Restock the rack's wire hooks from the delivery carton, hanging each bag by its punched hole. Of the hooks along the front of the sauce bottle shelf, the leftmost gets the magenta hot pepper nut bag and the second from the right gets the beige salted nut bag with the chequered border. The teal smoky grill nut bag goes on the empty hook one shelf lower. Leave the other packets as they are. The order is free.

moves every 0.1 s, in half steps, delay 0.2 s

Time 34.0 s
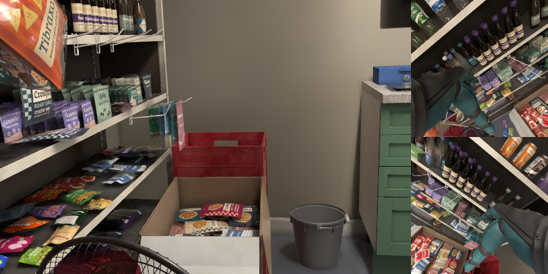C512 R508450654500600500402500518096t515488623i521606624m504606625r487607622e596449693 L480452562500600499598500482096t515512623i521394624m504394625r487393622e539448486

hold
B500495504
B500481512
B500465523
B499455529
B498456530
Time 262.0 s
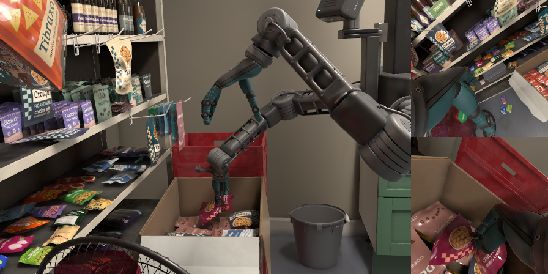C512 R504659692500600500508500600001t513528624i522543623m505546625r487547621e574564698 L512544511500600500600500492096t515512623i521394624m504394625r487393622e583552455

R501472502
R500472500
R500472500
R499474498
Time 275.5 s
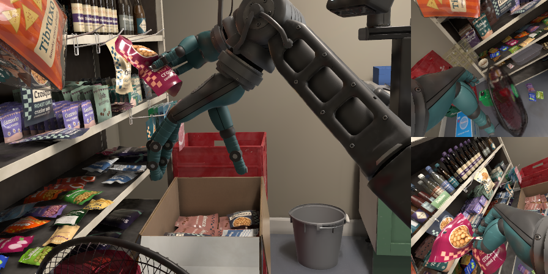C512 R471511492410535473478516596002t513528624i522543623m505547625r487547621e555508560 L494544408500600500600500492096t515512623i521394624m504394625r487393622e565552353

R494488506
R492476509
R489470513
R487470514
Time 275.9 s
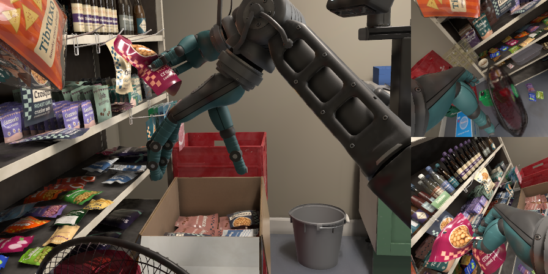C512 R470509493410535473478516596002t512528624i522543623m505547625r487547621e555508560 L494544408500600500600500492096t515512623i521394624m504394625r487393622e565552353

R486472515
R482476513
R480488509
R480498505
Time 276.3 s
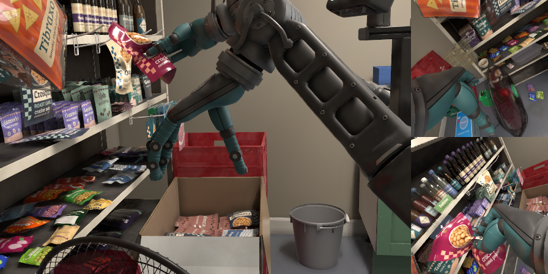C512 R467503496410536473478516596002t512528624i522543623m505547625r487547621e556507560 L494544408500600500600500492096t515512623i521394624m504394625r487393622e565552353

R488502503
R496502500
hold
hold
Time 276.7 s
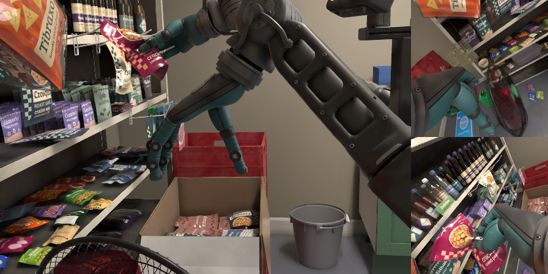C512 R464502497410535473478516596002t512528624i522543623m505547625r487547621e556507559 L494544408500600500600500492096t515512623i521394624m504394625r487393622e565552353

hold
hold
hold
hold
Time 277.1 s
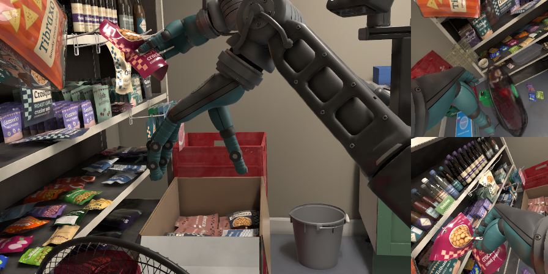C512 R464502497410535473478516596002t512528624i522543623m505547625r487547621e555508559 L494544408500600500600500492096t515512623i521394624m504394625r487393622e565552353

hold
hold
hold
hold
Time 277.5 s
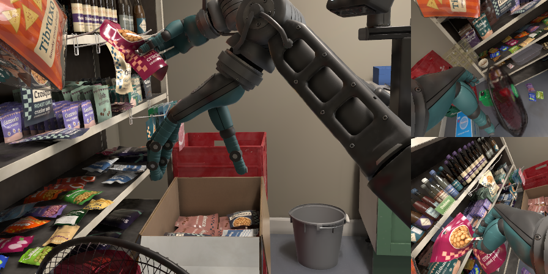C512 R464502497410535473478516596002t512528624i522542623m505547625r487547621e555508559 L494544408500600500600500492096t515512623i521394624m504394625r487393622e565552353

hold
hold
hold
hold
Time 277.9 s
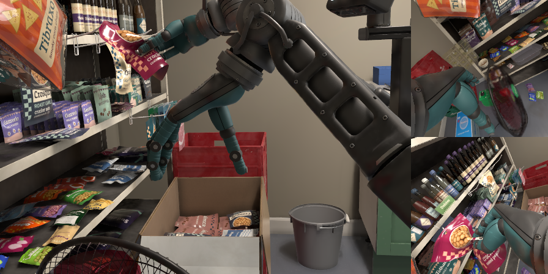C512 R464502497410535473478516596002t511528624i522542623m505547625r487547621e555508559 L494544408500600500600500492096t515512623i521394624m504394625r487393622e565552353

hold
hold
hold
hold
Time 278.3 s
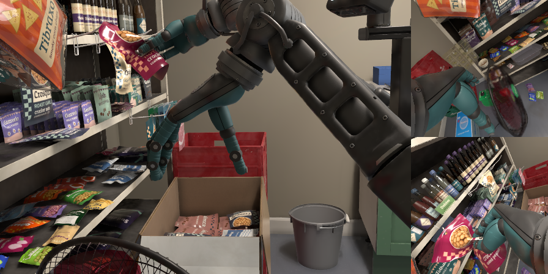C512 R464502497410535473478516596002t511528624i522542623m505547625r487547621e555508559 L494544408500600500600500492096t515512623i521394624m504394625r487393622e565552353

hold
hold
hold
hold
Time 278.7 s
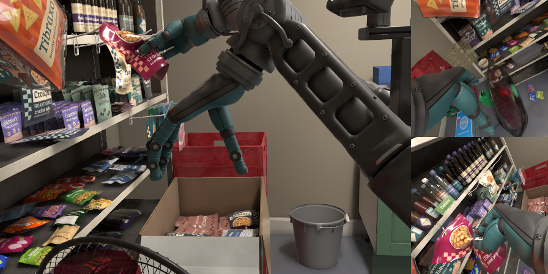C512 R464502497410535473478516596002t511528624i522542623m505547625r487547621e555508559 L494544408500600500600500492096t515512623i521394624m504394625r487393622e565552353

hold
hold
hold
hold
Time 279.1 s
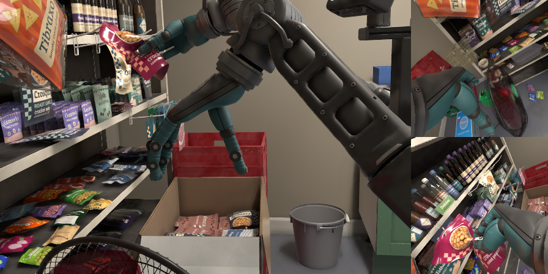C512 R464502497410535473478516596002t511528624i522542623m505547625r487547621e555508559 L494544408500600500600500492096t515512623i521394624m504394625r487393622e565552353

hold
hold
hold
hold
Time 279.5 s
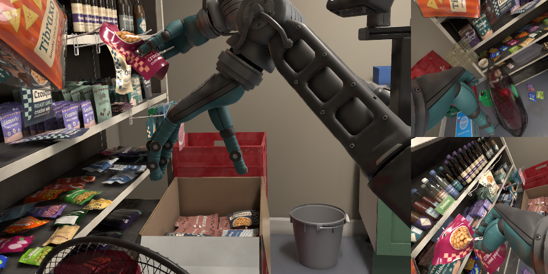C512 R464502497410535473478516596001t511528624i522542623m505547625r487547621e555508559 L494544408500600500600500492096t515512623i521394624m504394625r487393622e565552353

hold
hold
R498498501
R496496505
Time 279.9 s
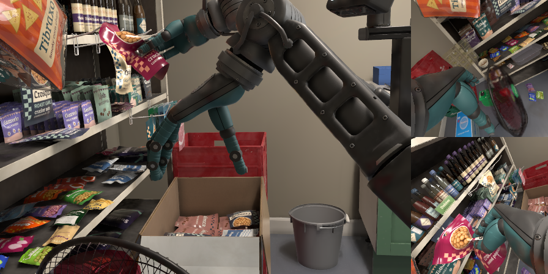C512 R464502497410535473478516596001t511528624i522542623m505547625r487547621e555508559 L494544408500600500600500492096t515512623i521394624m504394625r487393622e565552353

R491498505
R489502504
R489504502
R488504500
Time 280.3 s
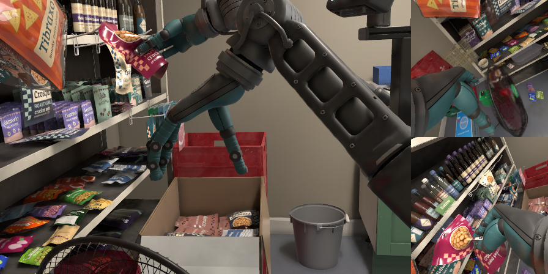C512 R463502498410535473478516596001t511528624i522542623m505547625r487547621e555508559 L494544408500600500600500492096t515512623i521394624m504394625r487393622e565552353

R487504501
R488504503
R488502503
R489502502
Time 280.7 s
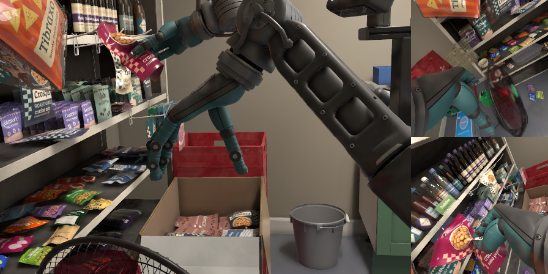C512 R460503498410535473478516596001t511528624i522542623m505547625r487547621e554509558 L494544408500600500600500492096t515512623i521394624m504394625r487393622e565552353

R493502500
hold
hold
R501500502
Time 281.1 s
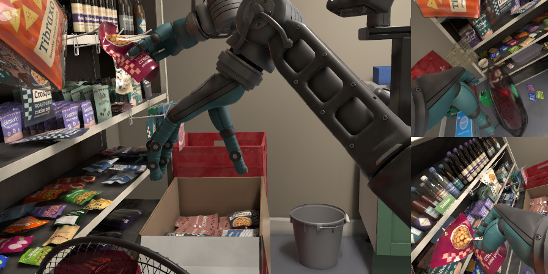C512 R458504498410535473478516596001t511528624i522542623m505547625r487547621e554509558 L494544408500600500600500492096t515512623i521394624m504394625r487393622e565552353

hold
hold
hold
hold
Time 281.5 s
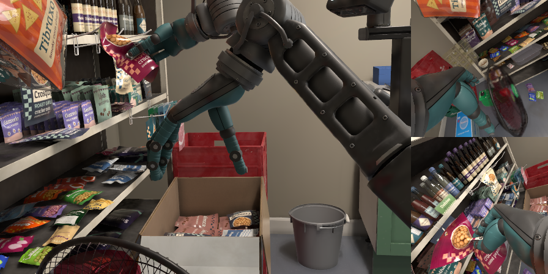C512 R458504498410535473478516596001t511528624i522542623m505547625r487547621e554509558 L494544408500600500600500492096t515512623i521394624m504394625r487393622e565552353

hold
hold
hold
hold
hold
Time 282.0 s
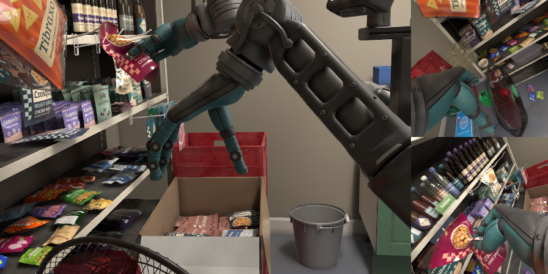C512 R458504498410535473478516596001t511528624i522542623m505547625r487547621e554509558 L494544408500600500600500492096t515512623i521394624m504394625r487393622e565552353

hold
hold
hold
hold
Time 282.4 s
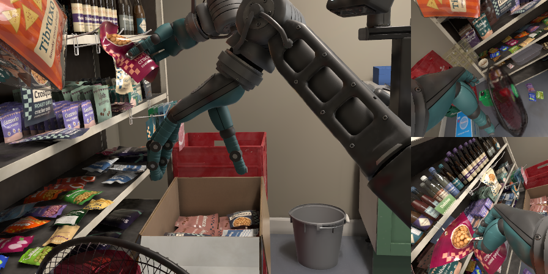C512 R458504498410535473478516596001t511528624i522542623m505547625r487547621e554509558 L494544408500600500600500492096t515512623i521394624m504394625r487393622e565552353

hold
hold
hold
hold
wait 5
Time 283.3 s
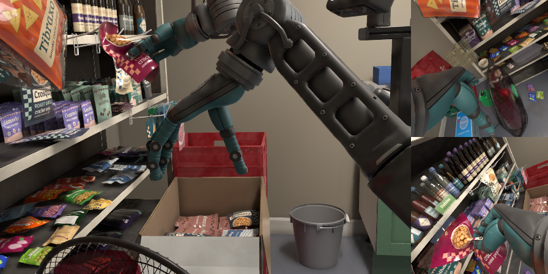C512 R458504498410535473478516596001t511528624i522542623m505547625r487547621e554509558 L494544408500600500600500492096t515512623i521394624m504394625r487393622e565552353

hold
hold
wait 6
R501498502
R499494503
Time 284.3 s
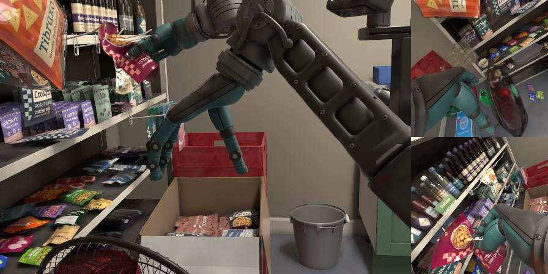C512 R458504498410535473478516596001t511528624i522542623m505547625r487547621e554509558 L494544408500600500600500492096t515512623i521394624m504394625r487393622e565552353

R500492504
R502494503
hold
hold
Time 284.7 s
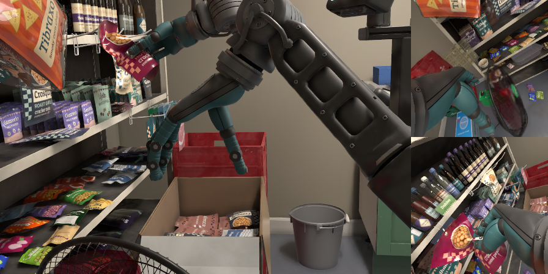C512 R458502499410535473478516596001t511528624i522542623m505547625r487547621e554509558 L494544408500600500600500492096t515512623i521394624m504394625r487393622e565552353

hold
hold
hold
hold
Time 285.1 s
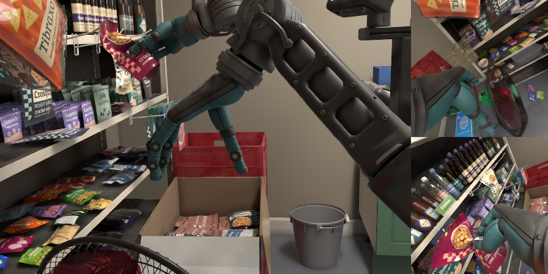C512 R459502499410535473478516596001t511528624i522542623m505547625r487547621e554509558 L494544408500600500600500492096t515512623i521394624m504394625r487393622e565552353

hold
hold
hold
hold
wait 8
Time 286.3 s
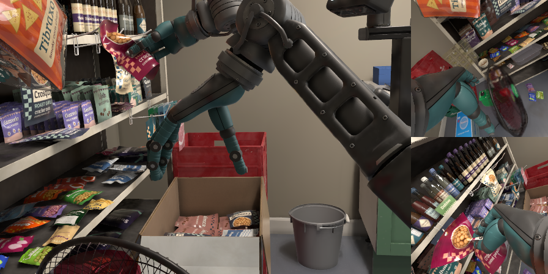C512 R459502499410535473478516596001t511528624i522542623m505547625r487547621e554509558 L494544408500600500600500492096t515512623i521394624m504394625r487393622e565552353

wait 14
R501500497
R504500495
R506500494
R507500496
